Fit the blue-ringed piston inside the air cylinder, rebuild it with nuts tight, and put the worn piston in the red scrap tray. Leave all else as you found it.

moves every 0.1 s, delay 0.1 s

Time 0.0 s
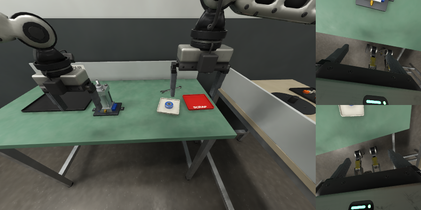C541 R527546316500600500600500502110e593502290 L436561316500600500600500501110e393490260 E500540

hold
R500497500 L500498500
R500491500e500491500 L500491500e500491500
R500483500e500482500 L500482500e500482500
R500476500e500477500 L500476500e500477500
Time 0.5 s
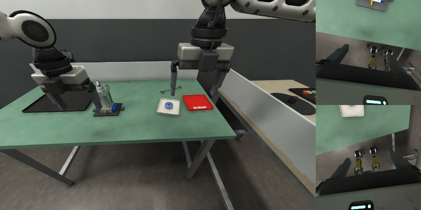C541 R527546316500600500600500502110e593503289 L436561316500600500600500501110e393491260 E500540

R500473500e499477500 L500473500e500477499
R500476500e499478500 L500475500e500478499
R500479500e500479500 L500479500e500479500
R500480500e500479500 L500480500e500479500
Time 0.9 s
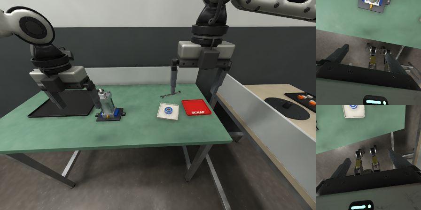C541 R527545316500600500600500502110e593503290 L436560316500600500600500501110e393490260 E500540

R500483500e501480500 L500483500e500480501
R500491500e501486500 L500490500e500485502
L500498500
hold
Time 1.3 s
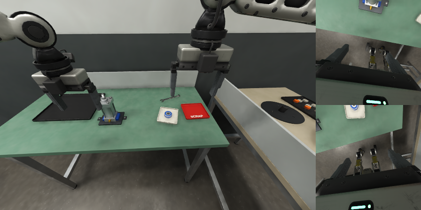C541 R527547316500600500600500502110e593502290 L436561316500600500600500501110e393490260 E500540

R500499500
hold
hold
R508502497500503500500
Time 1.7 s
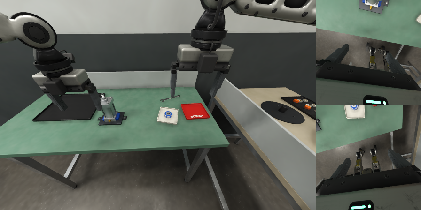C541 R527546316500600500600500502110e593502290 L436561316500600500600500501110e393490260 E500540

R520506491500508500500
R534510485500514500500
R545514480500519500500
R550515478500521500500
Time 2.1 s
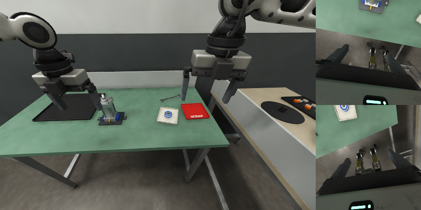C541 R537550312500600500599500487110e601504285 L436561316500600500600500501110e393490260 E500540

R549515478500521500500e539516461
R541513481500518500500
R531510485499513500500
R519506491499508499500
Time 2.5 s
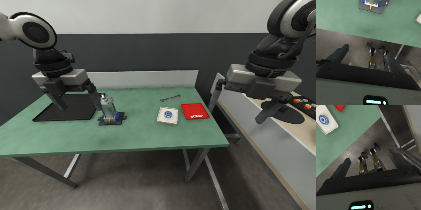C541 R557556303499600501591501459110e618512269 L436561316500600500600500501110e393490260 E500540

hold
R501500500
hold
hold
B500500502
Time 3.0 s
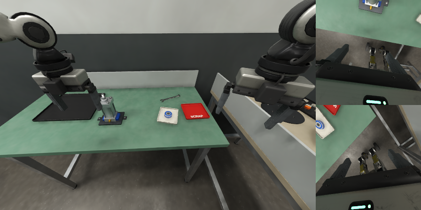C541 R560557302500600500589500455110e621514265 L436561316500600500600500501110e393490260 E500540

B501500507
B502500515
B503500523
L499500500 B504500531
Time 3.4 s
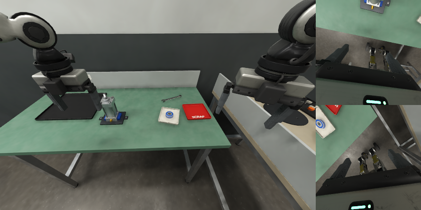C541 R560557302500600500589500455110e621514265 L436561316500600500600500501110e393490260 E500540

B505500538
B505500544
B506500550
R499500500 B507501556
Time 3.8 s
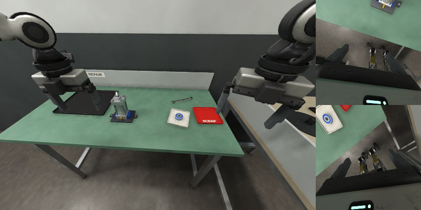C541 R560557302500600500589500455110e621514265 L436561316500600500600500501110e393490260 E500540

L499500500 B508501562
B508501567
B508500572
L500500499 B509500575
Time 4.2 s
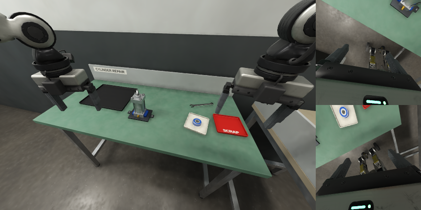C541 R560557302500600500589500455110e621514265 L436561316500600500600500502110e393490260 E500540

B510501578
B510501581
B510501583
B510501584
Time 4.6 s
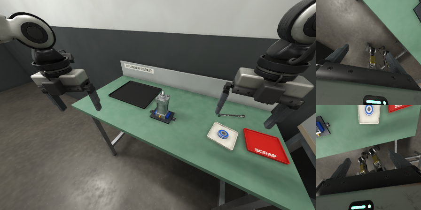C541 R560557302500600500589500455110e621514265 L436562316500600500600500502110e393490260 E500540

R500500500 B510501584
B510501584
B510500583
B510500581
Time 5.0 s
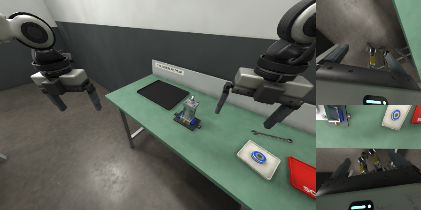C541 R560557302500600500589500455110e621514266 L436562316500600500600500501110e393490260 E500540

B510501579
B509501576
B509501572
B508500568
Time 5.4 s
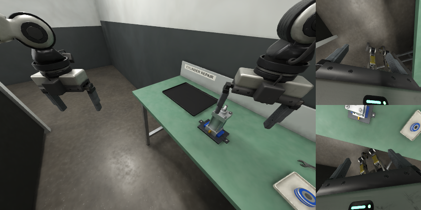C541 R560557302500600500589500455110e619514269 L436561316500600500600500501110e392490257 E500540

B508500563
B507500558
B506501552
B505501545
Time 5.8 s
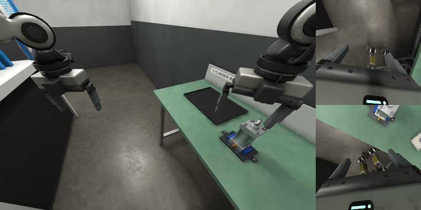C541 R560557302500600500589500455110e621514266 L436561316500600500600500501110e393490260 E500540

L501500500 B505500538
R501500499 B504500532
B503500525
B502500517
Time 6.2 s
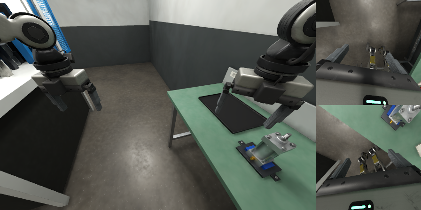C541 R560557302500600500589500455110e621514265 L436562316500600500600500501110e393490260 E500540

L500499500 B501500509
R501500500 B502500503
B509500500
B520500499
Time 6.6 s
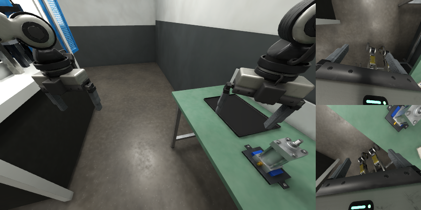C541 R560557302500600500589500455110e621514266 L436561316500600500600500501110e393490260 E500540

B531500500
L500502503 B541500500
B549500500
B556500500
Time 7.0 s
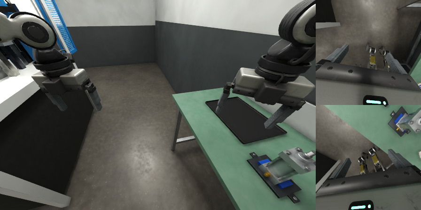C541 R560557302500600500589500455110e621514266 L436561316500600500600500501110e393490261 E500540

B562500500
B566500500
B567500500
B567500500
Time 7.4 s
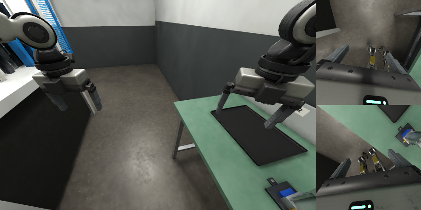C541 R560557302500600500589500455110e621514265 L436561316500600500600500501110e393490260 E500540

B565500500
B561500500
B556500500
B549500500
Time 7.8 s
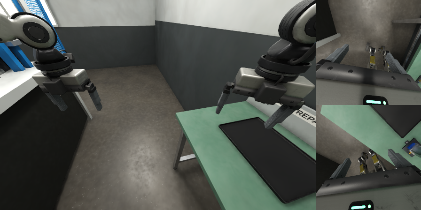C541 R560557302500600500589500455110e621514265 L436562316500600500600500501110e393490260 E500540

B540500500
B530500500
B520500500
hold
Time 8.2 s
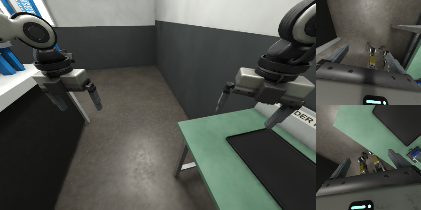C541 R560557302500600500589500455110e621514266 L436562316500600500600500501110e393489261 E500540

B502500497
B500500490
B502500480
R501501501 L501500501 B504500471
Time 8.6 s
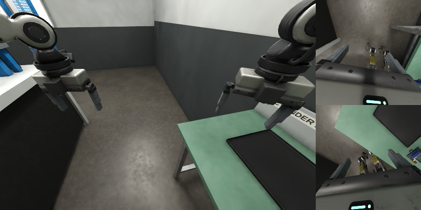C541 R560557302500600500589500455110e621514266 L436561316500600500600500501110e393490261 E500540

B505500463
R501500500 L501500500 B506500455
B507500448
B508499441
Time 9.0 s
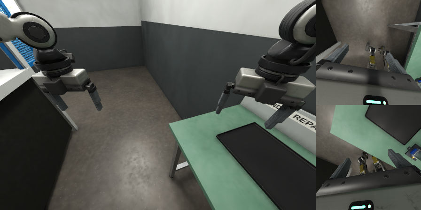C541 R560557302500600500589500455110e621514265 L436561316500600500600500501110e394489261 E500540

B508499435
R501500499 L501500501 B508499429
B509500425
R500500500500501500500 B509500422
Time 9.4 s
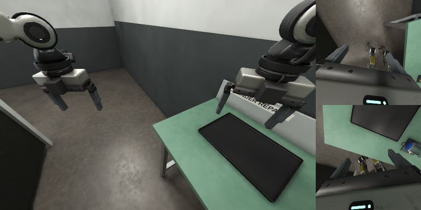C541 R560557301500600500589500455110e621514265 L436561316500600500600500501110e394489261 E500540

L500500500 B510499420
R500500500 B510499418
B510499418
B510499418
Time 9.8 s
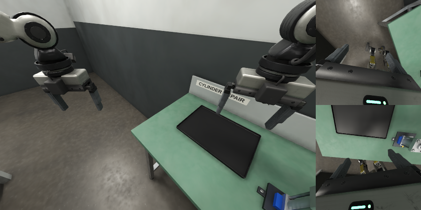C541 R560557301500600500589500454110e621514265 L437561316500600500600500501110e394489261 E500540

B510499420
B509500422
B509500425
B508499429
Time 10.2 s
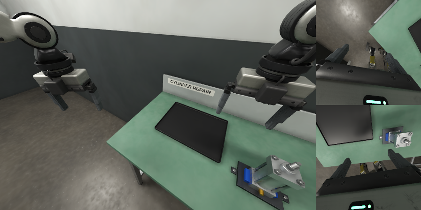C541 R560557301500600500589500454110e621514265 L436561316500600500600500501110e394489261 E500540

B508499435
B507500441
B506500448
B505500455
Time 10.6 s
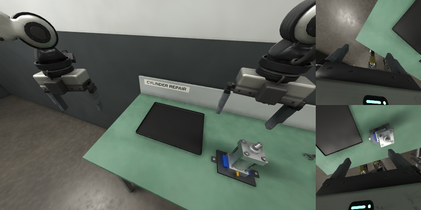C541 R560557301500600500589500454110e621514265 L436561316500600500600500501110e394489261 E500540

B505500463
L499500500 B504500472
R499500501500499500500 B502500481
L499500499 B501500489
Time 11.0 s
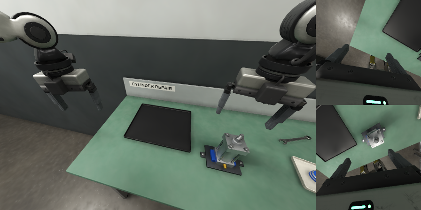C541 R560557301500600500589500454110e621514265 L436561316500600500600500501110e394489261 E500540

hold
hold
R499500500 L499500500
hold
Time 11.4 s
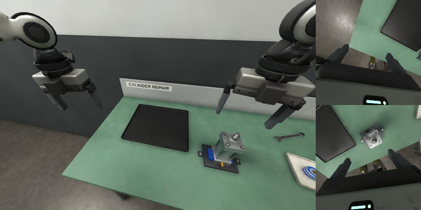C541 R560557302500600500589500455110e621514265 L436561316500600500600500501110e393489260 E500540

hold
hold
E493501
E471504
E439509
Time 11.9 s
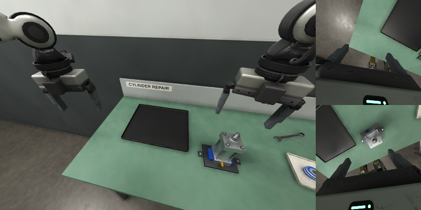C541 R560557302500600500589500455110e621514266 L436561316500600500600500502110e393490260 E499540

E409514
E395516
E402515
E430510
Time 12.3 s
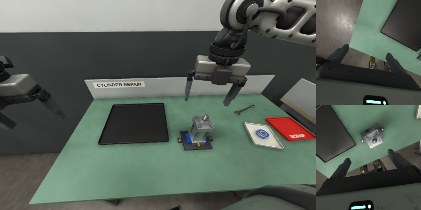C544 R534556317500600500599500486110e603513302 L412560291500600500594500533110e389489225 E481543

hold
hold
hold
hold
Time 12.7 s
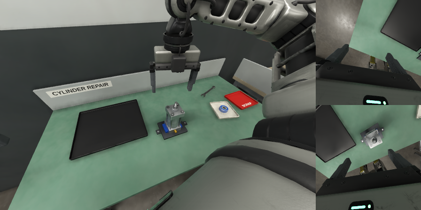C546 R512555322500600500600500510110e583513324 L399560268500600500584500555110e393488198 E467545

hold
hold
R500501500500503500460
R502508497500517500460
R504515495500531500460
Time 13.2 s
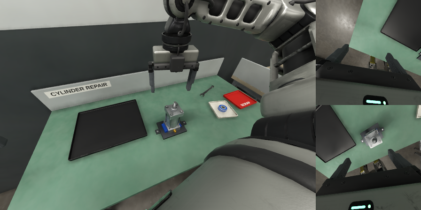C546 R511555322500600500600500508108e583513325 L399560268500600500583500555110e393488198 E467545

R505518494500538500460
R504519494500539500460
R503520495500534500482
R503521496500526500500e505504498
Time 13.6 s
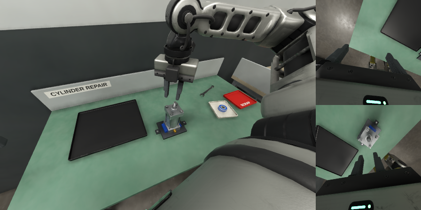C546 R513562320500600500591500458029e585515324 L399560268500600500583500555110e393488198 E467545

R502525498500514500500e504505499
R501528499500505500500e502509501
R501525499e501508501
R500518499
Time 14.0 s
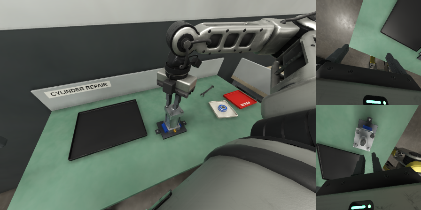C546 R514573319500600500578500437021e586518324 L399560268500600500583500555110e393488198 E467545

R500509500
hold
hold
hold
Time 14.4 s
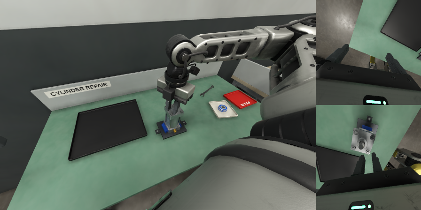C546 R514578319500600500578500437021e586519324 L399559268500600500583500555110e393488198 E467545

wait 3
R500501500
R500503500
R500505500
R499506500
R499506500
